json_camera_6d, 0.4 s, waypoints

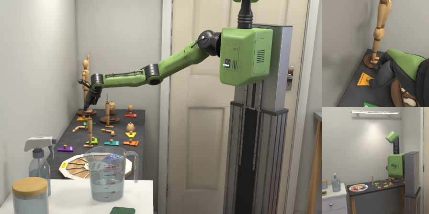R -402 2 2162, -41 86 31, 9 -30 95, 22, tips 15 21 124, 15 72 125, 6 43 74, -10 40 66. Base. Camera 651, 2 -96 -26
{"arm": {"position": [-0.402, 0.002, 2.162], "rotation": [-0.909, -0.413, -0.049, 0.086, -0.303, 0.949], "gripper": 0.022, "thumb": [0.015, 0.021, 0.124], "index": [0.015, 0.072, 0.125], "middle": [0.006, 0.043, 0.074], "ring": [-0.010, 0.040, 0.066]}, "base": [0.000, 0.000, 0.000]}

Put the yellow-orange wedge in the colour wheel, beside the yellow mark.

{"arm": {"position": [-0.407, 0.017, 2.172], "rotation": [-0.909, -0.414, -0.049, 0.075, -0.277, 0.958], "gripper": 0.022, "thumb": [0.015, 0.021, 0.124], "index": [0.015, 0.073, 0.125], "middle": [0.006, 0.043, 0.074], "ring": [-0.010, 0.040, 0.066]}, "base": [0.000, 0.000, 0.000]}
